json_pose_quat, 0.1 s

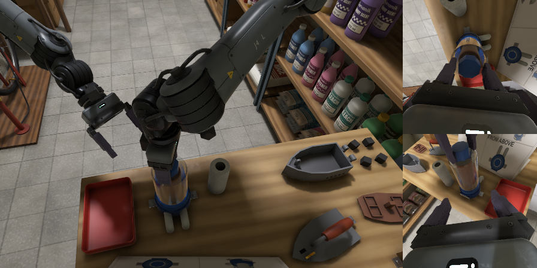R 260 -164 176, 65 49 -58, 60 -80 0, 94. L 372 -75 199, 0 0 -100, 93 -36 0, 61. Base. Camera 670 -84 710, -58 17 -79, 23 97 4
{"right": {"position": [0.260, -0.164, 0.176], "rotation": [0.145, -0.843, -0.282, -0.434], "gripper": 0.094}, "left": {"position": [0.372, -0.075, 0.199], "rotation": [0.001, -0.825, -0.565, 0.000], "gripper": 0.061}, "base": [0.000, 0.000, 0.000]}

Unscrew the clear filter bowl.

{"left": {"position": [0.372, -0.074, 0.199], "rotation": [0.001, -0.934, -0.357, 0.000]}}
